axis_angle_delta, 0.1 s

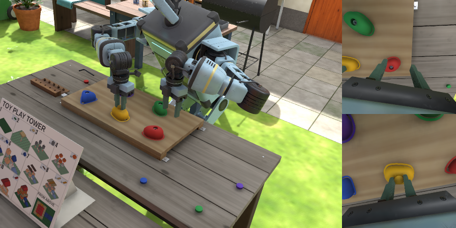R 481 118 891, 0 0 -100, -26 96 0, 24. L 380 333 955, 0 0 -100, 0 100 0, 62. Base. Camera 1158 1196 1684, -56 -62 -54, -78 62 9

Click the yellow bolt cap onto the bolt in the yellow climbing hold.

right position: 0.0 0.0 -0.4; rotation: -0.87 0.49 0.04 0.1; gripper: 1.5
left position: 0.0 0.0 0.0
base: 0.0 0.0 0.0
